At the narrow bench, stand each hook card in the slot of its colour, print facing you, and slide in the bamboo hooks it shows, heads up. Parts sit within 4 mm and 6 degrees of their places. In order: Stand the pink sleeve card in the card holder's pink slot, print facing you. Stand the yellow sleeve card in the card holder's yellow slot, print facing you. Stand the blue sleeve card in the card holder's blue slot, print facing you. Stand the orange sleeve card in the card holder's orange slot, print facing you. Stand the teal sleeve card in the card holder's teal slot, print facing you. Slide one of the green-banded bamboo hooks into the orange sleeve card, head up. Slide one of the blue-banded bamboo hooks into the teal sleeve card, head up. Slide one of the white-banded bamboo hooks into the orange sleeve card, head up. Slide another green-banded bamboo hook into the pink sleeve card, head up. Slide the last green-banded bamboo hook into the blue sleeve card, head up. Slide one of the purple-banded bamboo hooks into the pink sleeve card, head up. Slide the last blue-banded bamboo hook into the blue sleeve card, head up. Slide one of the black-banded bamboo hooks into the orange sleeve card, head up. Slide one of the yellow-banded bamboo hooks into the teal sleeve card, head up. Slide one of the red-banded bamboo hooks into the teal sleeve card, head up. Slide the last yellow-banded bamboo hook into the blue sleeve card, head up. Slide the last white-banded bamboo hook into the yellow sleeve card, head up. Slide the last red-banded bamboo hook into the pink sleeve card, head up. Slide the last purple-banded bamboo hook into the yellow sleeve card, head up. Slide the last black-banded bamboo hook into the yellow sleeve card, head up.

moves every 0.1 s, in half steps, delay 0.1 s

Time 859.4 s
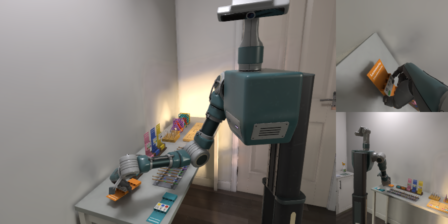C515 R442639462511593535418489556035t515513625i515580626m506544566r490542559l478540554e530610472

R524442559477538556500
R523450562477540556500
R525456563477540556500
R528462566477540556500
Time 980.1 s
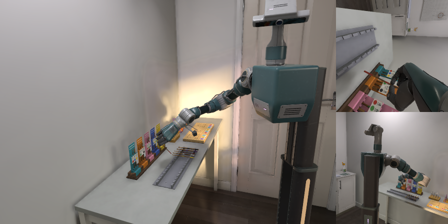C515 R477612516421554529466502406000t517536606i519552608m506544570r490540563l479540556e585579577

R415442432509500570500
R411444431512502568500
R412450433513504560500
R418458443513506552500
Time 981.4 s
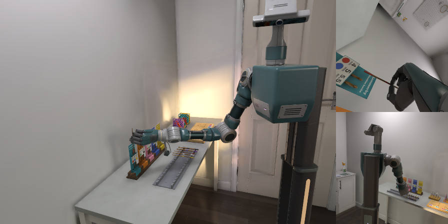C515 R447596498407492535465490407000t517536606i519552608m506544570r490540563l479540556e577609532

R485506505498498502500
R482508506496498501500
R487510505
R493510503498500502500
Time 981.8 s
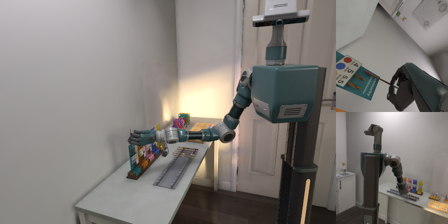C515 R443598499407493535466488407000t517536606i519552608m506544570r490540563l479540556e575608531

R500514500
R503520497
R502522498
R502516498
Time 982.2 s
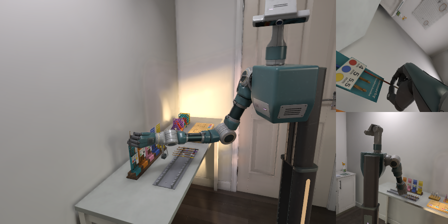C515 R443601500407492535466487407000t517536606i519552608m506544570r490540563l479540556e576609527

hold
hold
hold
R502506498
R502516498502500500500
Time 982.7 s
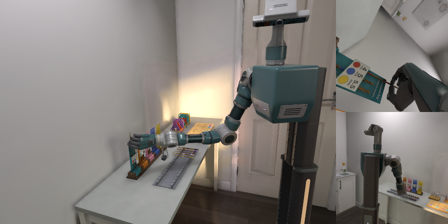C515 R443602500407492535466487407000t517536606i519552608m506544570r490540563l479540556e577610527

R503522497
R503520497
R502524498
R500530500498500498500
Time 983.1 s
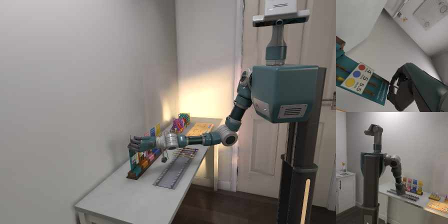C515 R443606499407492535466488407000t517536606i519552608m506544570r490540563l479540556e577611523

R500528500
R500518498498500498500
R500508498
R502502498
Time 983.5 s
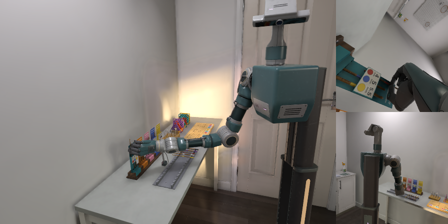C515 R443611500406494535466488407000t517537606i519551608m506544570r490540563l479540556e577611522

hold
hold
Rr500500499
R507498495t500501500i500499500
R534500487498500498500t500499500i500501500r500500501
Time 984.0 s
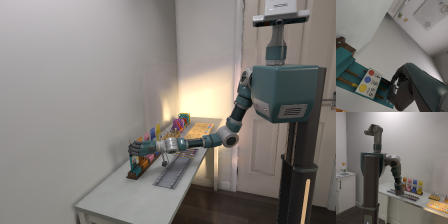C515 R443611500406494535466488407000t517537606i519551608m506544570r490540562l479540556e578611522

R562504477496502491500r500500501
R595514480488502473500t500497500i500502500
R608522491479502454500t500493501i499510500m500500502r500500501l500500501e562488600
R606532511475502439500t500492501i498512500r500500502l500500502
